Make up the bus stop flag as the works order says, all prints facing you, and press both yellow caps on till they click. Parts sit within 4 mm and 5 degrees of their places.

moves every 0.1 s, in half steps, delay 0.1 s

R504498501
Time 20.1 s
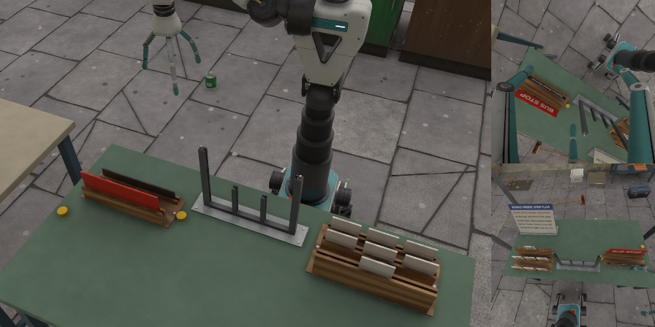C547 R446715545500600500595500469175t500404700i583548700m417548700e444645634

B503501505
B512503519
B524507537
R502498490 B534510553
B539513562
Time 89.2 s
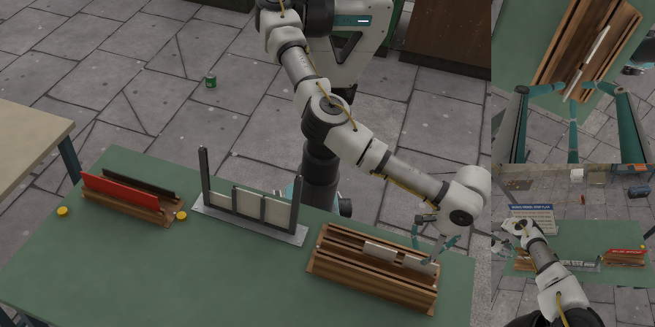C547 R624778421493600503537500593039t500474700i523513700m477513700e550685457

R500532502
hold
hold
hold
hold
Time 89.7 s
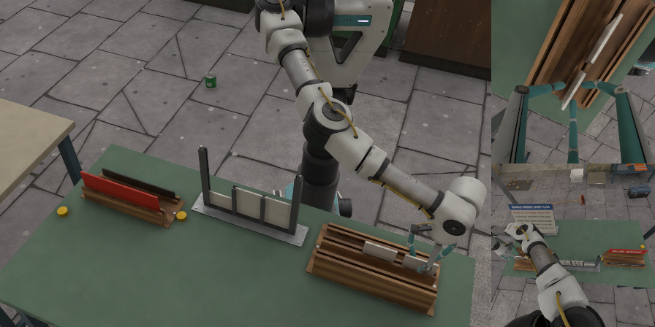C547 R624782421494600502537500593039t500474700i523513700m477513700e551687458

hold
hold
R498498502
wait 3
Rt500512500i490495500m509494500
Rt500510501
Rt500511501
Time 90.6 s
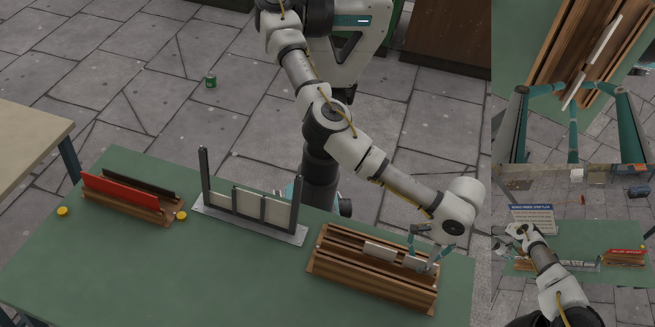C547 R624782421494600502537500593028t500481700i518511700m482511700e550687457

Rt500510500
Rt500509499m501500500
hold
Rt500504499
Rt500505498i501498500m501499500
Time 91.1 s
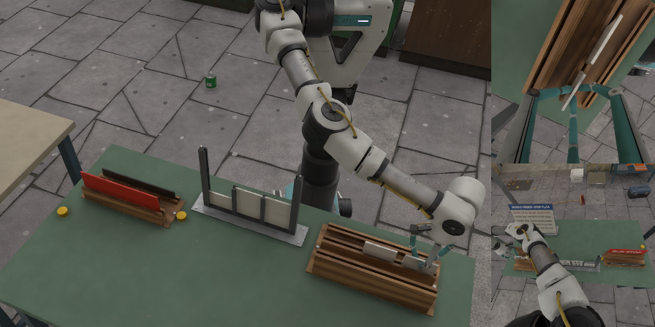C547 R623782421494600502537500593014t500492700i513509700m486509700e550687457

Rt500507498i501497500m501498500
Rt500507497i501496499m501496499
Rt500507497i501495499m501495499
Rt500507497i500494499m501494499
hold
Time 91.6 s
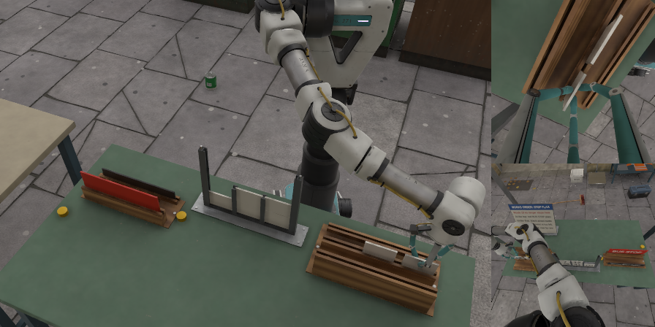C547 R623783421494600502537500593013t500494699i514508699m487509700e550687457

R502494502
R502474502
R502450502
R500420502
R498398504
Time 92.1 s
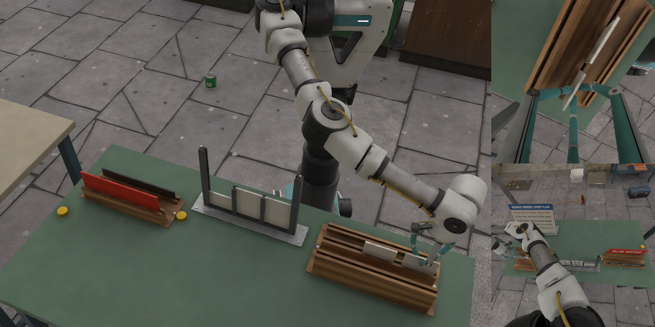C547 R624776421494600502537500593013t500493699i514508699m487508700e549683456

R493380505
R487370508
R476366513
R463370520
R442382529
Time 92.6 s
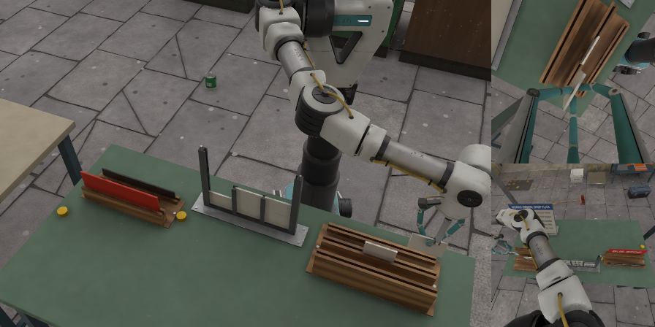C547 R620749423494600502537500593013t500493699i514508699m487508700e540668452

R421398538
R404414544
R393426549502502500500
R389436551
R386444554
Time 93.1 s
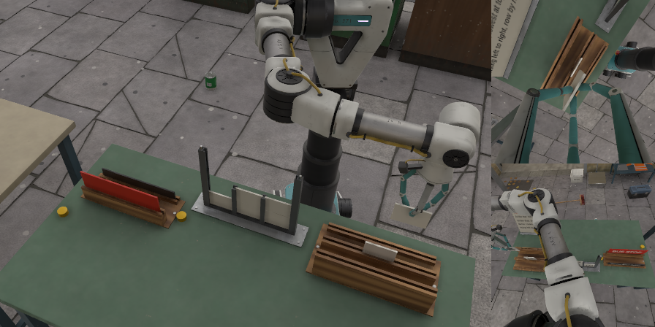C547 R599730431495600502538500592013t500493699i514508699m487508700e516658451

R384450554
R382456556
R382462556
R382466556
R380472557504500502500
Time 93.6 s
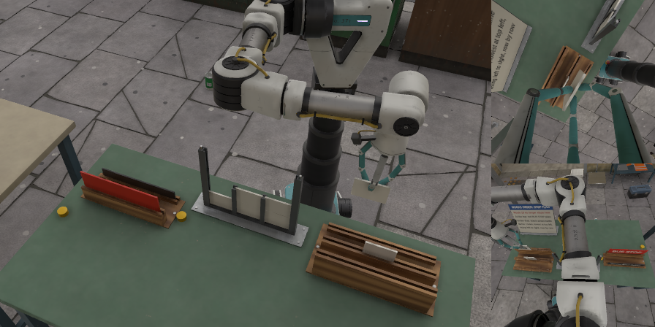C547 R576722442495600502538500592013t500493699i514508699m487508700e490654456

R380476557
R378478557
R380482557e382498572
R380486559e383500582
R378488559e386504592
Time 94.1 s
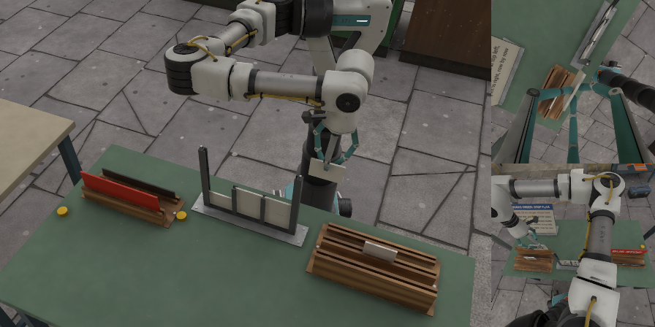C547 R546717455495600503538499592013t500493699i514508699m487508700e464653470

R378492559e388508603
R378494559
R380498559
R380502559502502502500
R378504557
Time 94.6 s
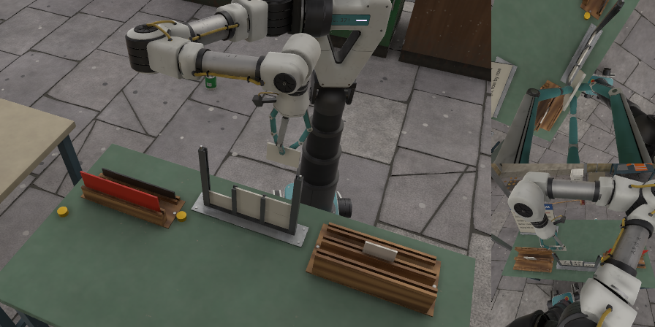C547 R519716467494600503538499592013t500493699i514508699m487508700e441656495

R378506557
R378510557
R380514559
R388518555
R401522550
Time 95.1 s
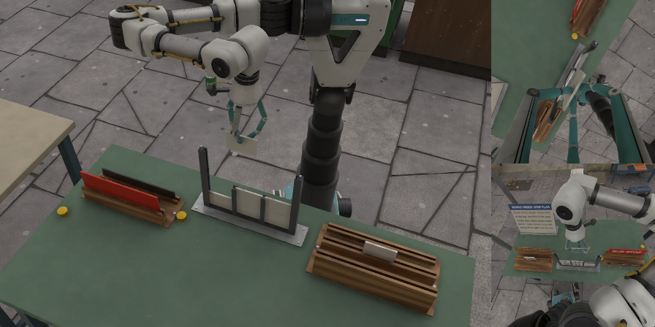C547 R494719478494600503539499592013t500493699i514508699m487508700e427662529

R433528534
R466530518
R491522507
hold
R504500500
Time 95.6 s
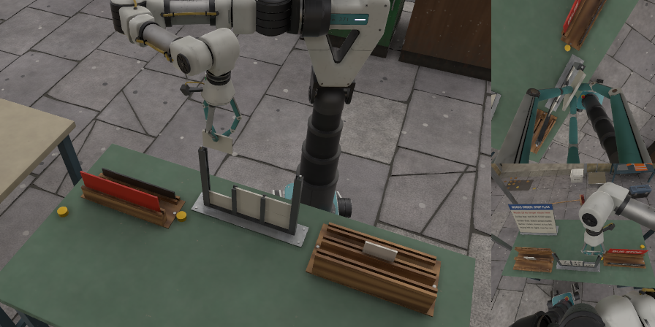C547 R482725484494600504539499592013t500493699i514508699m487508700e425664543

hold
hold
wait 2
R504498502
R506498503
hold
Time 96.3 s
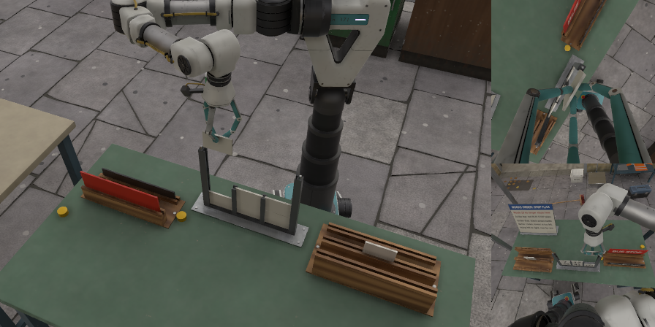C547 R482725484493600504539499592013t500493699i514508699m487508700e425664542

hold
hold
R502506500502502496500
R502514500503502494500
R502522502
R501526504
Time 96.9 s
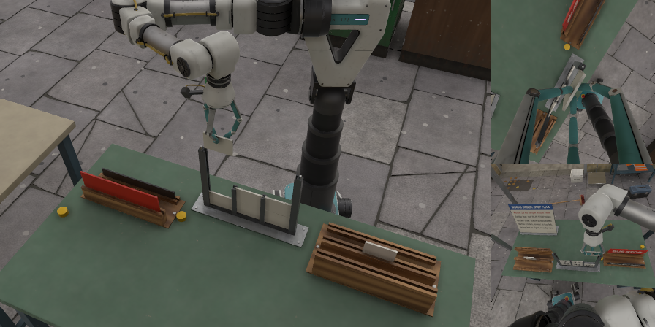C547 R483727484496600505540497592013t500493699i514508699m487508700e425664543

R504540502
R504558502
R504580502
R502592502
R502596502
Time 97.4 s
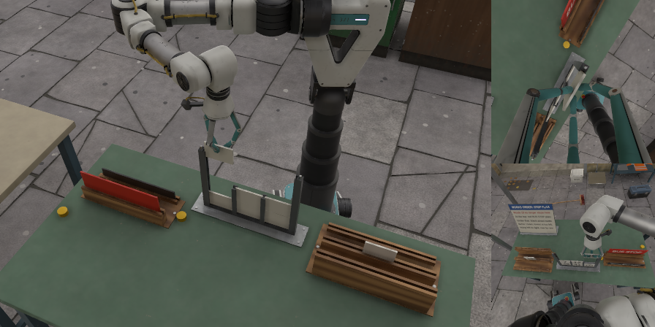C547 R483741484496600506540497592013t500493699i514508699m487508700e425665544

R504592502
R504576502
R504554502
R502530502
hold
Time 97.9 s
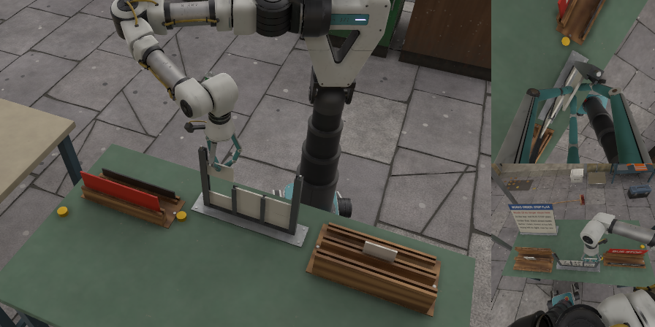C547 R483757484496600505540497592013t500493699i514508699m487508700e425667542

hold
hold
R502504500
R502514500
R502522502
R502528502
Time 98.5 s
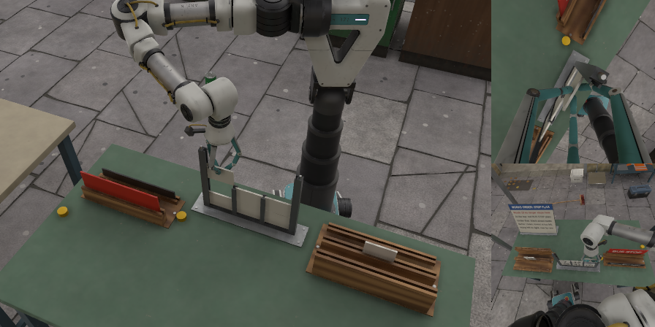C547 R483759484496600505540497592013t500493699i514508699m487508700e425667541

R502542502
R502556502
R502560502
R502552502
R504538502
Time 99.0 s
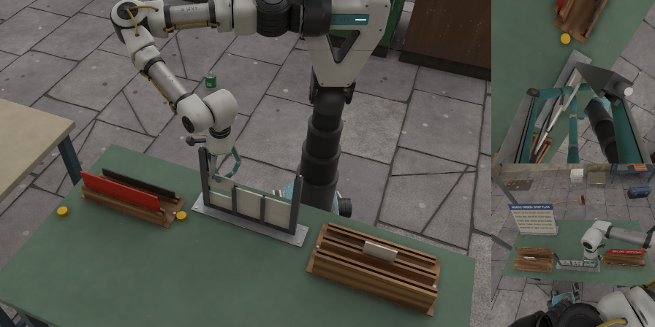C547 R482770484496600505540497592013t500493699i514508699m487508700e425669538

R504528502
R502516502
hold
hold
hold
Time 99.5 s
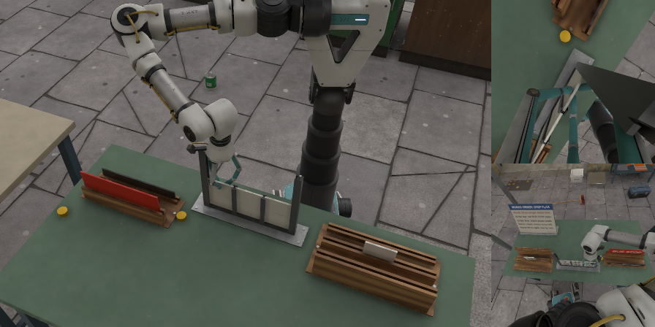C547 R482775484496600505540497592013t500493699i514508699m487508700e426670537

Rt500501500i499500500m500499500
R504494502t500501500i499500500m500499500
Rt500499500i501500500m499500500
R502488502i502500500m499500500
R502474500t500499500i503500500m498501500
R502450500t500498500i503501500m497501500
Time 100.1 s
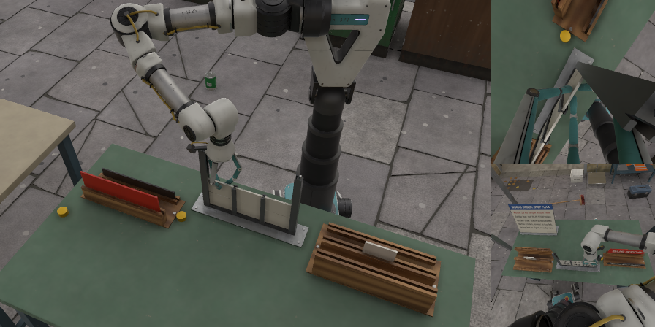C547 R482773484496600505540497592016t500491700i515509700m486509700e425669537

R502418502t500493500i505503500m495503500
R502390502t500485500i509505500m491505500
R504372502t500485500i508505500m492504500
R504366502i504503500m496502500
R502364500i500500499m500499500
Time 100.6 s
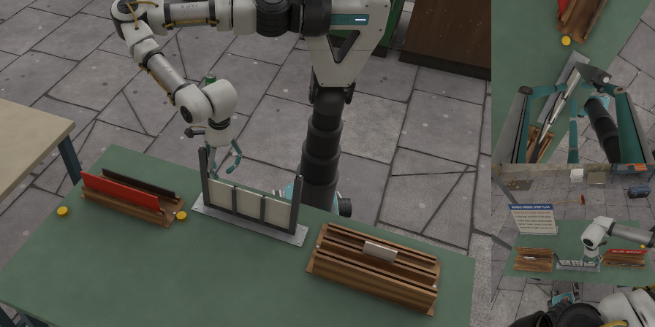C547 R482751484496600505540497592042t500474700i525514700m476514700e425666543

R502364502i498499500
R496364503
R483372508
R449404518500500498500
R416446530e505498603
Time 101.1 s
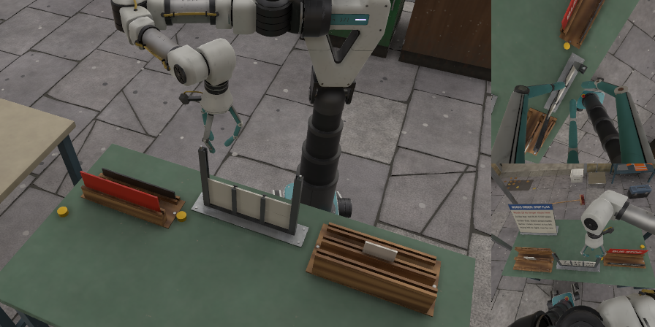C547 R480725484496600505540497592040t500474700i523513700m477513700e425663548

R392494539498500498500e514504629
R384530540e520506631
R384550538498498500500e525504622
R385558536498498500500
R387558536
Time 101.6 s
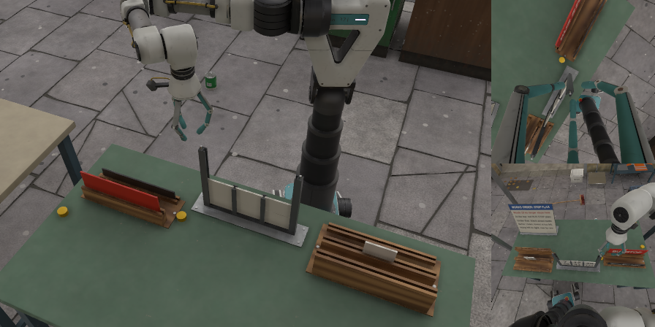C547 R454729492499600504539497592040t500474700i523513700m477513700e429663574

R388560538496500500500
R393564537496498500500e526502566
R397572535496498500500e522506551
R403582530496498500500e516510536
R410590529496500500500e511510524
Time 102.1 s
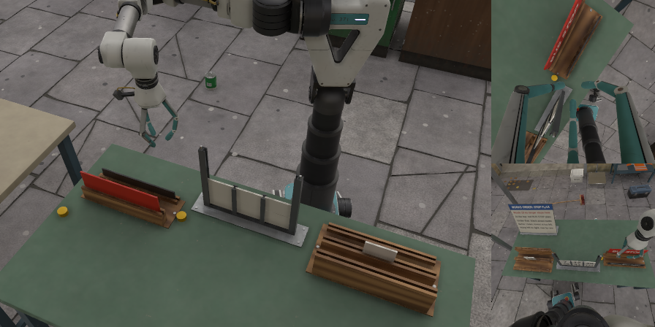C547 R431744499500600501538499593040t500474700i523513700m477513700e434664587

R420600526
R431608524
R443614519e490512481
R454620514e487518474
R467624510e482520464
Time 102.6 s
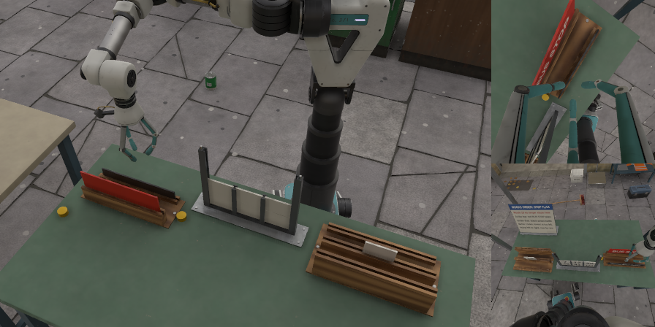C547 R416768504501600501538499592040t500474700i523513700m477513700e433666586

R475626509
R485612504
R494594503e486518454
R500572502
R504550500
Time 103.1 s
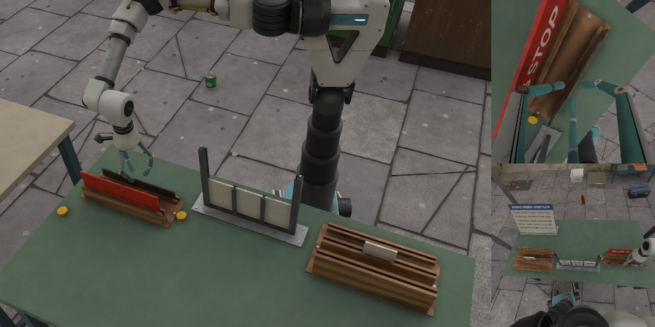C547 R412791505501600501538499592040t500474700i523513700m477513700e430669577

R504528500
hold
hold
hold
Rt500513500i491494500m509495500
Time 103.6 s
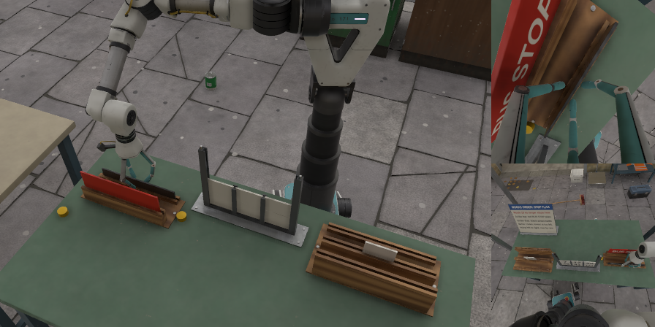C547 R412796505500600500538500592040t500474700i523513700m477513700e429669575

Rt500510501
Rt500511501
Rt500510500
Rt500509499i499500500
hold
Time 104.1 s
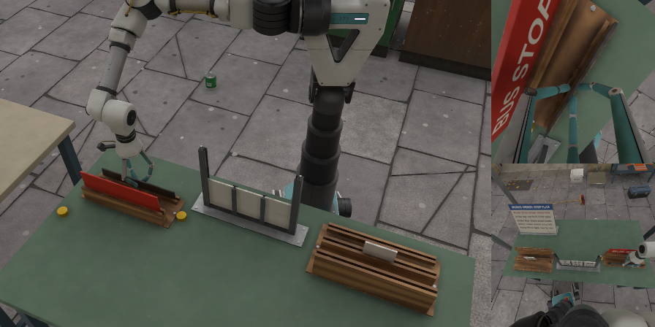C547 R412796505500600500538500592015t500491700i514508700m486508700e429669575

Rt500504498m501499499
Rt500506498i499499500
Rt500507497i498498499m502498498
Rt500508497i498496498m502496498
Ri498495498m502495498
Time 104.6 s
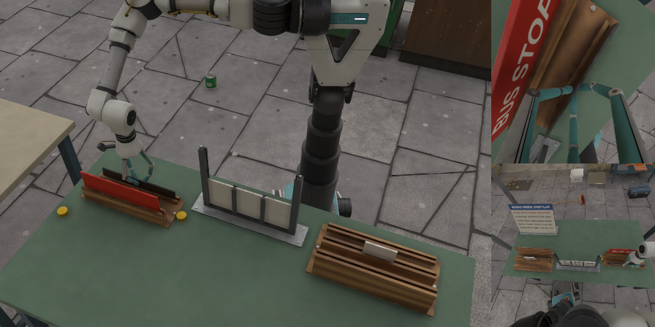C547 R412796505500600500538500592013t500494699i513509700m486509699e429669575

Ri498494498m502493499
hold
R502494500
R502476500
R504452500
